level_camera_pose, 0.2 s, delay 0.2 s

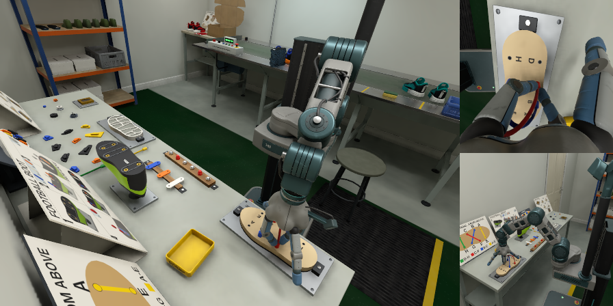R 174 548 401, 0 100 -1, -98 -1 -18, 3, tips 0 -9 159, 114 0 146, 0 13 159, -118 0 143. Base. Camera 609, 4 57 82, 100 -7 0
R543637350500600499402499482003t500500500i500500500m500500500r500500500 B500500500

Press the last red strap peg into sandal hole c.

R543637351500600500402500482000t500508496i494500504m500487494r503500503
